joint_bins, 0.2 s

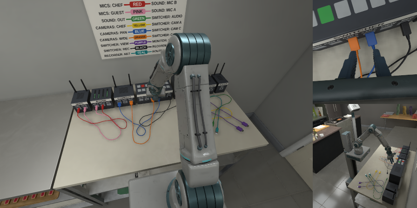R joints 4 36 9 111 -55 15 66, 631 9 92, 42 -10 -90, -21 -98 1, 30. Torso joints 587. Base. Camera 1 134 738, 66 -13 -74, -20 -98 0

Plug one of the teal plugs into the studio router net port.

118 122 115 131 136 139 156 69 128 128 128 128
